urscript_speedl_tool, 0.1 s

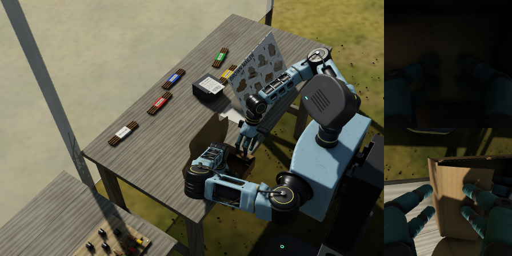R 152 1393 1110, -20 93 -29, -52 -36 -78, 39, tips 18 -28 131, 19 27 131, -19 28 131, -19 -28 131. L 35 1477 993, 0 100 0, -58 0 -82, 30, tips 18 23 131, 19 -23 131, -19 -23 131, -19 23 131. Base. Camera 1495, -4 75 67, 100 6 0

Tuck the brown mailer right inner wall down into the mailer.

speedl(in_tool([0.009, -0.014, 0.069, 0.25, 0.01, -0.01]), a=5) # right
rq_move(164) # right
set_thumb([0.000, 0.000, 0.000]) # right
set_index([0.000, 0.000, 0.000]) # right
set_middle([0.000, 0.000, 0.000]) # right
set_ring([0.000, 0.000, 0.000]) # right
speedl(in_tool([0.000, 0.000, 0.000, 0.00, 0.00, 0.00]), a=5) # left
rq_move(185) # left
set_thumb([0.000, 0.000, 0.000]) # left
set_index([0.000, 0.000, 0.000]) # left
set_middle([0.000, 0.000, 0.000]) # left
set_ring([0.000, 0.000, 0.000]) # left
set_base([0.000, 0.000, 0.00])
